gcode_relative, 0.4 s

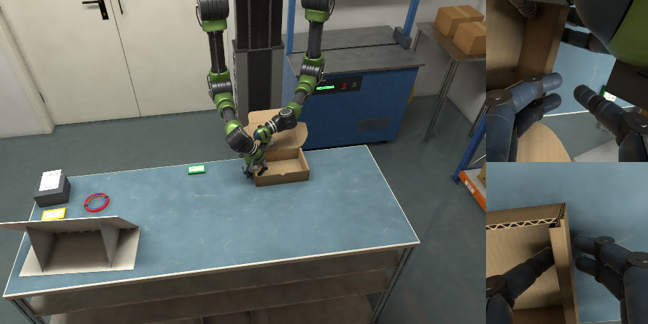R 472 -117 834, 0 0 -100, -2 -100 0, 16, tips 0 -18 145, 12 15 145, -12 15 145. L 403 -129 890, 22 -58 -79, 20 -76 62, 11, tips 0 15 146, 12 -13 146, -12 -12 146. Base. Camera 1649 -311 2055, -72 9 -69, 15 99 -3

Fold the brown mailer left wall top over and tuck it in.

T1 G91 G1 X0.0 Y0.0 Z0.0 A0.0 B0.0 C0.0 S23.3
T1 M100 (thumb) 0.0 -1.5 1.1
T1 M100 (index) 0.0 3.1 1.1
T1 M100 (middle) 0.0 4.1 1.6
T2 G91 G1 X-0.3 Y1.0 Z-4.3 A0.0 B0.0 C0.0 S37.0
T2 M100 (index) 0.0 -1.6 0.3
T2 M100 (middle) 0.0 -1.8 0.2
